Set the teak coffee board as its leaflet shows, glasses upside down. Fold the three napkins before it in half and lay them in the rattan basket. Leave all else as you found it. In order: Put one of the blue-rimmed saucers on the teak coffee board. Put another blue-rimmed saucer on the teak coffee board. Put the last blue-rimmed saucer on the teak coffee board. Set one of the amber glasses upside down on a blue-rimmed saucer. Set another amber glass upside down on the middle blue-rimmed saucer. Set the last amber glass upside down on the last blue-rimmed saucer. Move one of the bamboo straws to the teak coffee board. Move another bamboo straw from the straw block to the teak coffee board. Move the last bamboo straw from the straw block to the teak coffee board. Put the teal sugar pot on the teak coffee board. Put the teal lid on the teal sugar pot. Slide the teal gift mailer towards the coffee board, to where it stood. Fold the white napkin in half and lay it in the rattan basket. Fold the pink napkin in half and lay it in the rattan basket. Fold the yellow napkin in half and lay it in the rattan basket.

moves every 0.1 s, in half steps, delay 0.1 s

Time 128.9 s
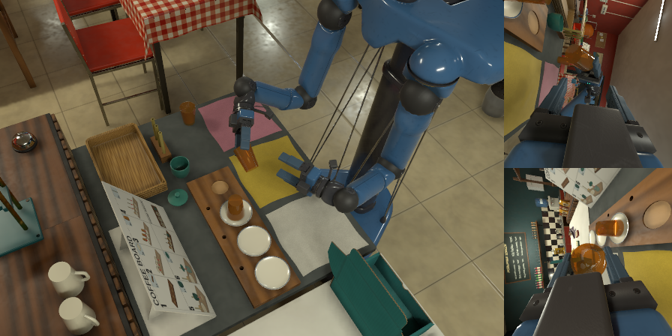C554 R504786477498526403479594526059e564811567 L530783463417500556500400500075e632812483

R528492519476504482500 L488502509500496500500
R530492520476504482500 L488500509
R530490520476504482500 L487500508500498500500
R528490519478504483500 L487502508500496500500
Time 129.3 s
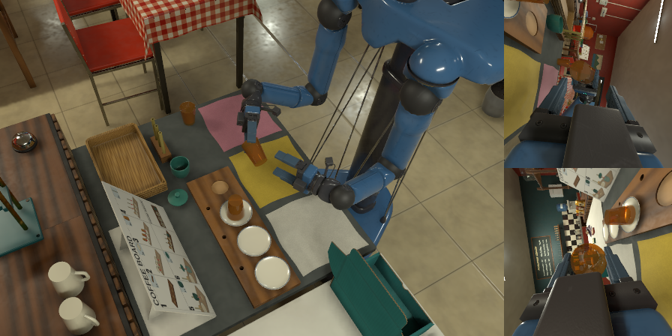C554 R511785482497508400493599509059e576812573 L527784465416500554500400500075e632812483

R524494515481502486500 L491500506
R517496510486502489500 L495500504
R508498506 L496500502
R502498501498500499500
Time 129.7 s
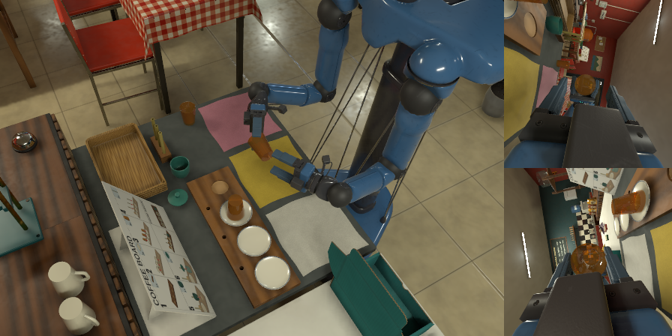C554 R514784484496500400500600500059e582812577 L526784466415500553500400500075e633812483

hold
R500500500
hold
hold
L496500509
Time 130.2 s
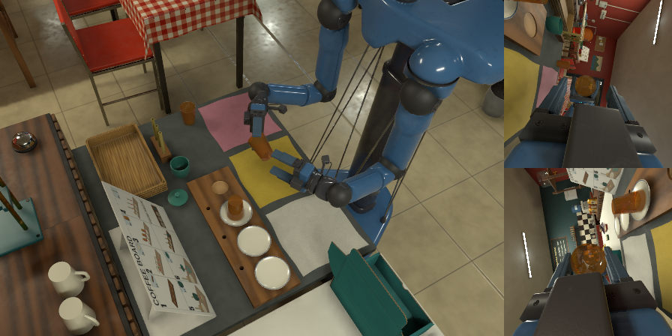C554 R513784484496500400500600500059e582812577 L526784466415500553500400500075e633812483

L491500518500500500497
L487500528
L482500537
L480500540502498501500
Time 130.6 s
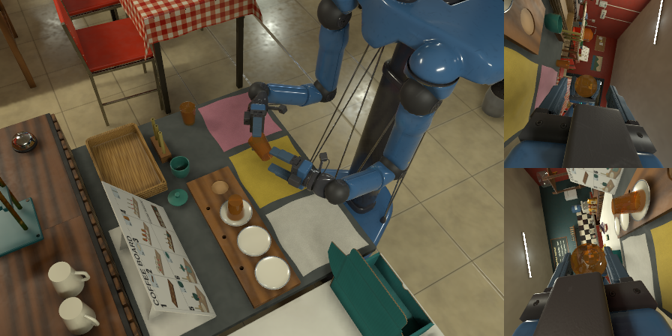C554 R513784484496500400500600501059e582812577 L524784470415501553500400500073e634811483

L481500538
L486500529
L490500520
L496500512
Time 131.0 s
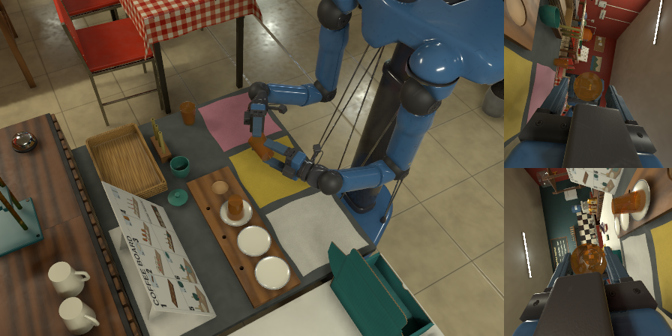C554 R513784484496500400500600500059e582812577 L519784478415500552500400500072e636811483

L499500504500500500497
hold
hold
hold
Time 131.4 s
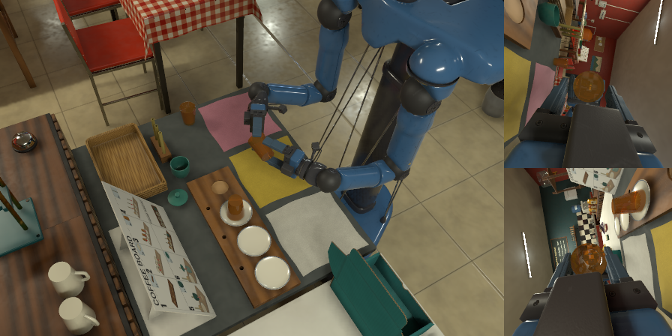C554 R514784484496500400500600500059e582812577 L519784479415500552500400500072e636811483

hold
hold
hold
L500500500500500500495
hold
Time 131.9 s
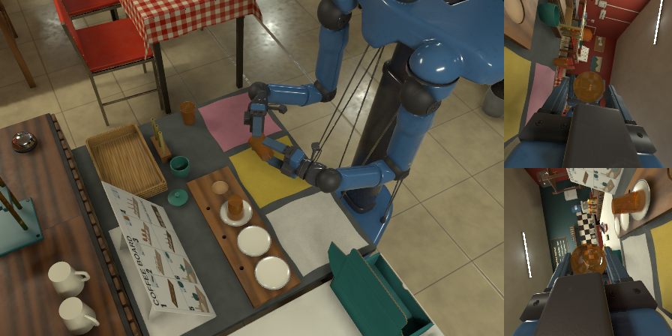C554 R513784484496500400500600500059e582812577 L519784479415500552500400500064e636811483

L500500500500500500495
hold
L502498501500500500495
hold
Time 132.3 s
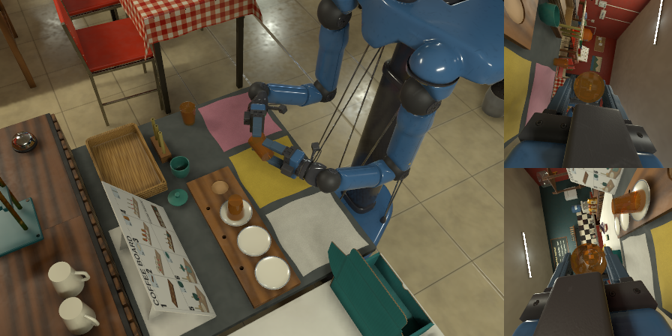C554 R513784484496500400500600500059e582812577 L519784479415500552500400500054e636811483

L500500500500500500495
hold
L500500500500500500495
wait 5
R500498500500500500521
hold
hold
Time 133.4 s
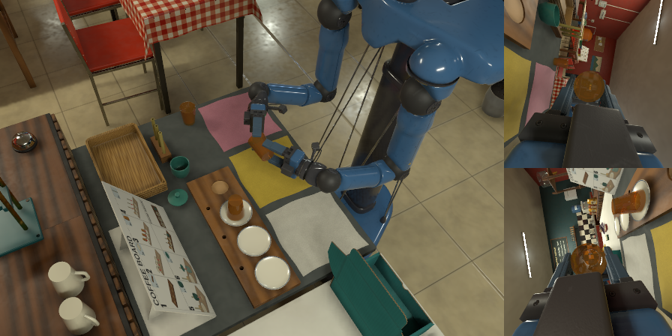C554 R513784484496501400500600501059e582812577 L519784479415500552500400499051e636811483

hold
hold
hold
hold
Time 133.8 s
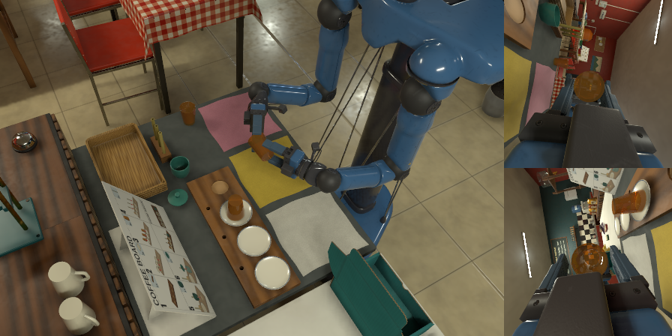C554 R513784484496500400500600500080e582812577 L519784479415500552500400500051e636811483

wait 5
R493500520
R481500538
R476500545
R479500542 L500498500
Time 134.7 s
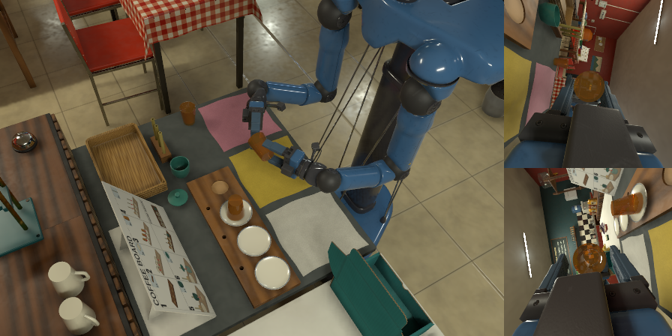C554 R511784489496500400500600500080e582812576 L519784479415500552500400500051e636811483

R486500525
hold
R500500500
hold
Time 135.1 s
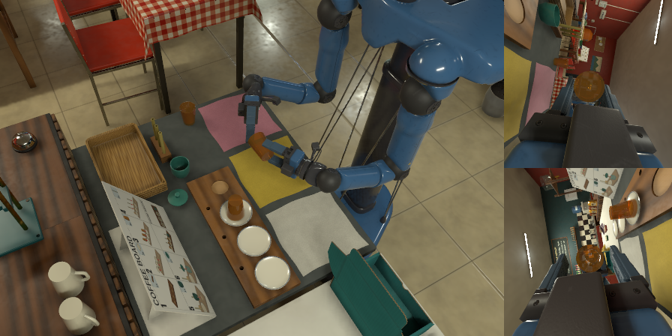C554 R508784494496500400500600500080e582812575 L519784479415500552500400500051e636811483

L501500498
R492502507506500502500 L502502491494500498500
R484506515512500507500 L503504480488500493500
R474508525518502509500 L505506466480502490500
R466510532524504511500 L507508458475502486500
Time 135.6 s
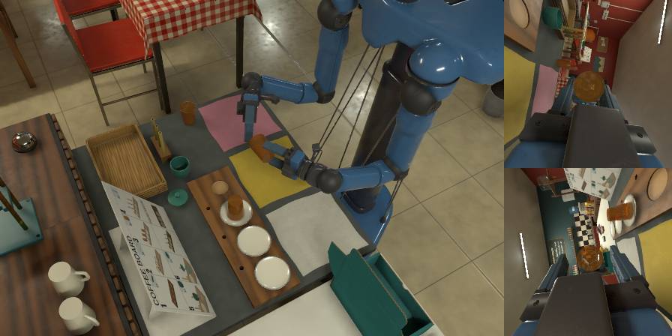C554 R506785496496507400497600507080e579812574 L520785476415506552497400506051e633812482

R463512535526504512500 L508508453474500485500
R465512536526504512500 L509508452472500487500
R465512536528504513500 L509508452472500487500
R462510537528504513500 L509508452472500484500
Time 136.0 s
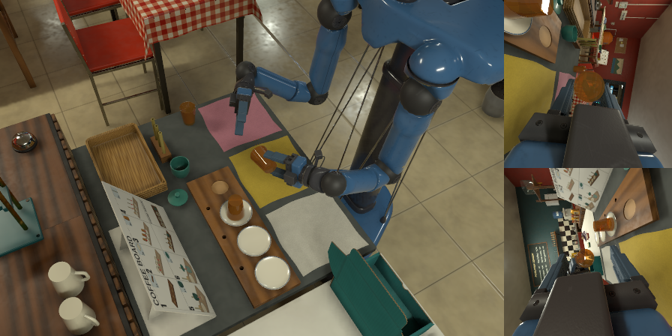C554 R497788505491528404487595529080e571812572 L522787464417528549485406529051e625812477

R462510537526502512500 L509508452472500484500
R464512538526502512500 L509508452474500485500
R464512538528504513500 L509508452474500485500
R464510538528504513503 L509508452472500487500
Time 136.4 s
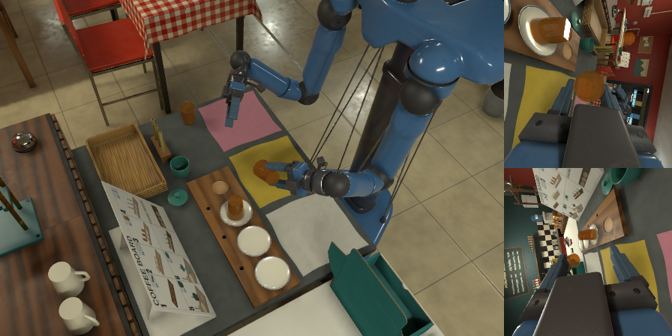C554 R489791514485546412479585548080e562811572 L524789453422547541474416548051e617811470

R464508538528504513500 L508508453472500487500
R464510538526504512500 L503510457474500485500
R461510538526504512500 L493512460472500484500
R461510538528504513500 L487514465471500486500
